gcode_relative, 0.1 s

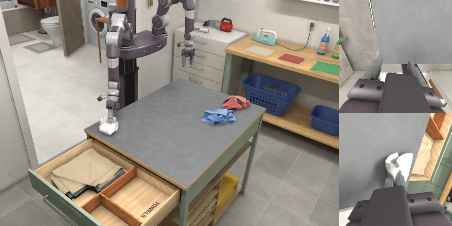R 300 -568 883, 30 -48 -82, 43 -70 57, 11. L 316 211 1023, 1 0 -100, -18 -98 0, 69. Base. Camera 1504 -1593 1911, -51 68 -52, 79 62 4

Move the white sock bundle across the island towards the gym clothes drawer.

T1 G91 G1 X-2.6 Y4.3 Z-1.8 A-0.6 B-0.4 C0.1 S6.1
